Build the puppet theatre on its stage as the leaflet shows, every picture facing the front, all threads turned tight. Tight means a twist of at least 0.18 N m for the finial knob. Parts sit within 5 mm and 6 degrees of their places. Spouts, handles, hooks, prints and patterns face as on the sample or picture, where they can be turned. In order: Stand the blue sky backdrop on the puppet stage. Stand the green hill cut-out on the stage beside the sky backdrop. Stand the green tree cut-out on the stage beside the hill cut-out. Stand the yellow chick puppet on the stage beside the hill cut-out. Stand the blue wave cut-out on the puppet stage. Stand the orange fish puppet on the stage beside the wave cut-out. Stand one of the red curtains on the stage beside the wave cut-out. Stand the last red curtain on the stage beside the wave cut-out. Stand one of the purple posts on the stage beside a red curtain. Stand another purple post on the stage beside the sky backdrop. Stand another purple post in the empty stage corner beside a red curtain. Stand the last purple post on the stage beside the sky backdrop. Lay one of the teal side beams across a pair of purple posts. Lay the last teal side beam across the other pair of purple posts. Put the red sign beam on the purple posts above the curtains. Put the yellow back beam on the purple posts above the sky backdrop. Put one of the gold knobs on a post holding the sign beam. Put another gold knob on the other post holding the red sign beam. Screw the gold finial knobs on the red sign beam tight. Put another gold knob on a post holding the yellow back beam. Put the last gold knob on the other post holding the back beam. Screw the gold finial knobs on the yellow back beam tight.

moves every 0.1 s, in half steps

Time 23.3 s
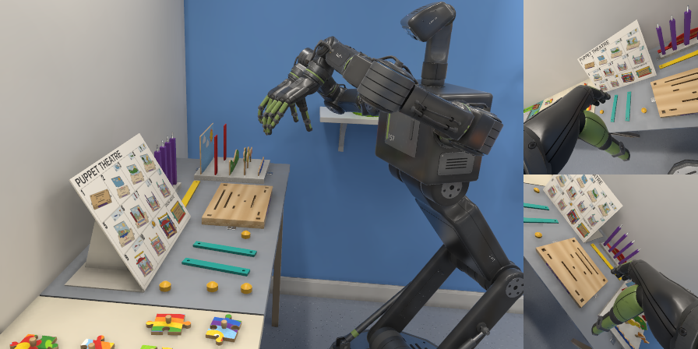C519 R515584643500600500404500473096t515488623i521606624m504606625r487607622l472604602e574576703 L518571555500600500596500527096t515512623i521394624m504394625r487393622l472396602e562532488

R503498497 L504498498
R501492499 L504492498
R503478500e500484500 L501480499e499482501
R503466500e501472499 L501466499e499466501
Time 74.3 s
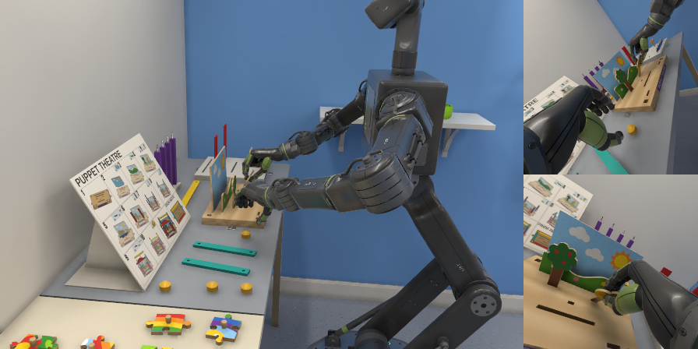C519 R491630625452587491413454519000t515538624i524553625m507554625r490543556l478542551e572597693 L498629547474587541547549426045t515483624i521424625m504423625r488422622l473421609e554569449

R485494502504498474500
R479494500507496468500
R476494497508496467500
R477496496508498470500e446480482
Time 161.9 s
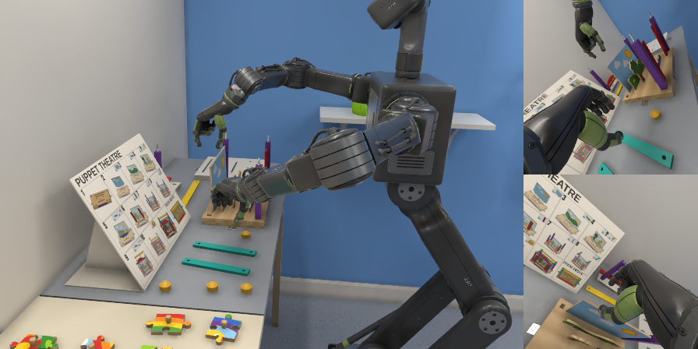C519 R458593593494600501401494510026t515518624i515575626m507543574r490541565l479540559e529547655 L483622534479591537544542421045t515483624i521423625m504423625r488422622l473421609e535555438

R398502543e481510473
R396500542500500503500e478512465
R396500542e473508452
R400502540
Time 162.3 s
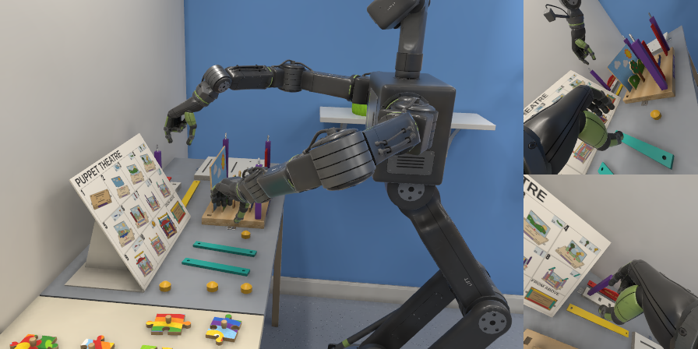C519 R434594603493600501401493510026t515518624i515575626m507543574r490541566l478539560e524549647 L483622534479591537544542421045t515483624i521423625m504423625r488422622l473421609e535556438

R409502537500500506500
R434518527
R464540516
R486552507
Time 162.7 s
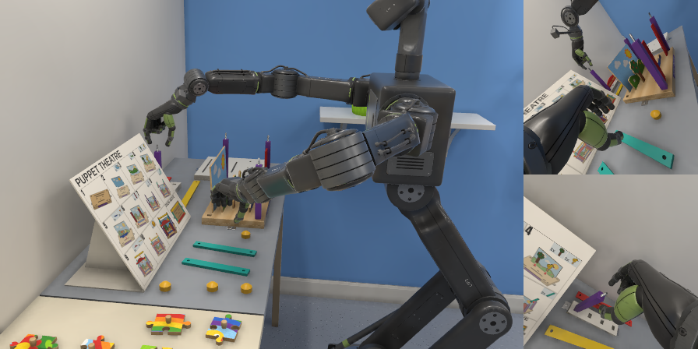C519 R419598609492600501401492510026t515518624i515575626m507543574r490541566l478539560e519553637 L483623534479591537544542421045t515483624i521423625m504423625r488422622l473421609e535555438

R499552501
R503544500
R503532500
R503516500
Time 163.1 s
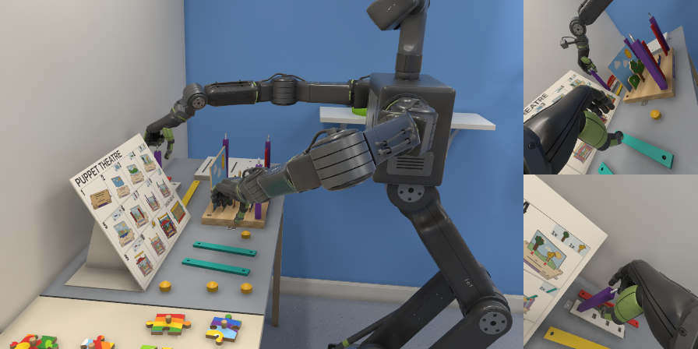C519 R419608609491600501401491510026t515518624i515575626m507543574r490541566l478539560e519559636 L483623534479591537544542421045t515483624i521423625m504423625r488422622l473421609e535556438

R503504500
hold
hold
Rt500505500i499495500
hold
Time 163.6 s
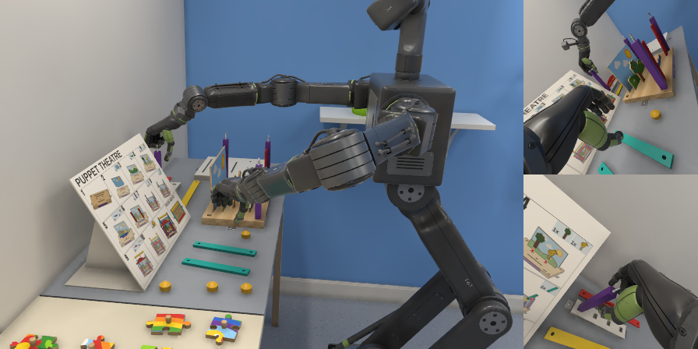C519 R418609609491600501401491510025t515519624i515574626m507543574r490541566l478539560e519559636 L483623534479591537544542421045t515483624i521423625m504423625r488422622l473421609e535556438

Ri500494500
Rt500504500i500494500
Ri500494500
Rt500504500i500494500
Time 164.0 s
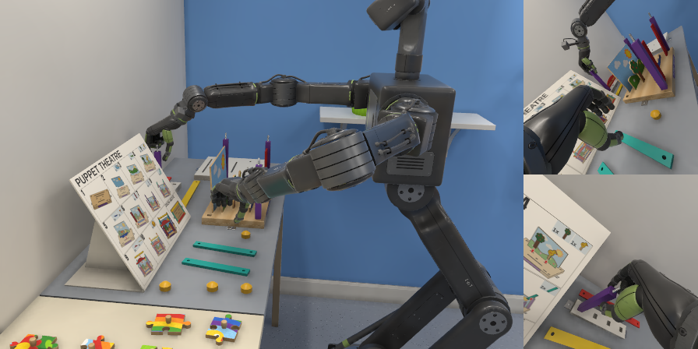C519 R418609609491600501401491510016t515524624i515567626m507543574r490541566l478539560e519559636 L483623534479591537544542421045t515483624i521423625m504423625r488422622l473421609e535556438

Rt500504500i501493500
Rt500504500i501493500
Rt500504500i501493500
Rt500504500i501493500
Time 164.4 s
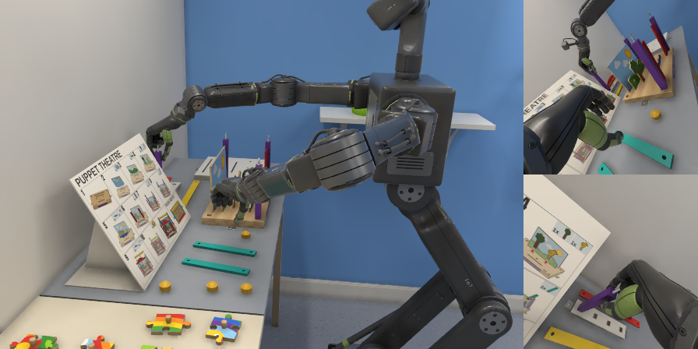C519 R418609609491600501401491510008t515528624i516559626m507543574r490541566l478539560e519559636 L483623534479591537544542421045t515483624i521423625m504423625r488422622l473421609e535556438

Rt500505499i501493498
Rt502516495i503483493m500500498r500500498l501500498
Rt503528489i505474486m500500497r500500497
Rt503531487i505472485m500500497l501501497
